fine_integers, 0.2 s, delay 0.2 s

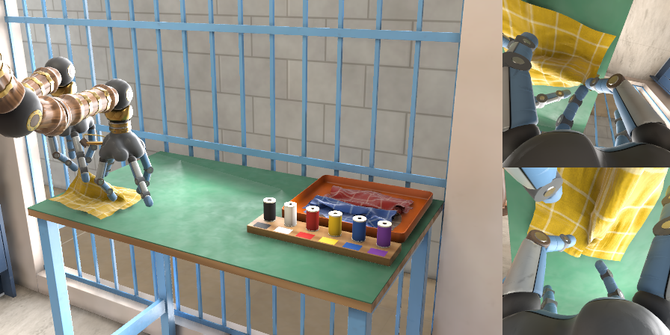R 746 29 15, 0 0 -100, 93 -38 0, 61, tips 0 -40 179, 146 0 158, 0 41 179, -138 0 164. L 744 208 67, 6 -3 -100, -82 56 -7, 0, tips 0 11 176, 115 0 177, 0 -8 175, -115 0 177. Base. Camera -390 -1065 618, 81 48 -33, 51 -86 -2
74648,2894,1532,-26068,-17506,55,6142,0,-4046,17895,14584,3,15763,38,4056,17881,-13797,1,16444,74407,20792,6717,-14489,27441,-892,0,0,1125,17607,11500,41,17700,-3,-811,17507,-11492,14,17689,0,0,0

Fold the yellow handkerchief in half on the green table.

74676,2942,1529,-26089,-17519,62,6175,0,-4118,17893,14543,3,15813,37,4070,17876,-14261,1,16050,74515,20745,7783,-14805,27735,-1566,0,0,-112,16829,11551,35,17669,-3,966,16322,-11483,14,17671,4,-5,1
